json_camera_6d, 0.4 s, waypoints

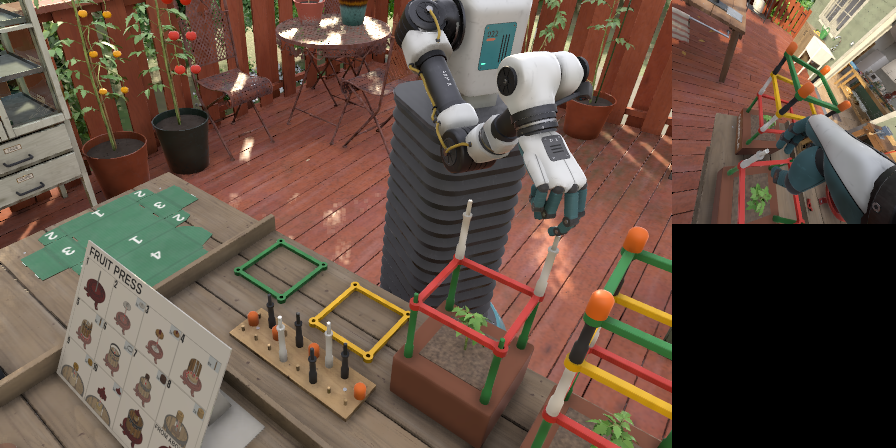R 337 -7 787, 0 82 57, 33 54 -78, 27, tips 15 26 124, 24 68 125, 6 68 125, -10 40 65, -21 39 59. Base. Camera 869, 0 -81 -59
{"arm": {"position": [0.337, -0.007, 0.787], "rotation": [0.942, -0.194, 0.273, 0.335, 0.536, -0.775], "gripper": 0.027, "thumb": [0.015, 0.026, 0.124], "index": [0.024, 0.068, 0.125], "middle": [0.006, 0.068, 0.125], "ring": [-0.010, 0.040, 0.065], "little": [-0.021, 0.039, 0.059]}, "base": [0.000, 0.000, 0.000]}

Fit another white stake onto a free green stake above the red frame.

{"arm": {"position": [0.201, 0.047, 0.838], "rotation": [0.971, -0.140, 0.196, 0.241, 0.562, -0.791], "gripper": 0.027, "thumb": [0.015, 0.026, 0.124], "index": [0.024, 0.068, 0.125], "middle": [0.006, 0.068, 0.125], "ring": [-0.010, 0.040, 0.066], "little": [-0.021, 0.039, 0.059]}, "base": [0.000, 0.000, 0.000]}
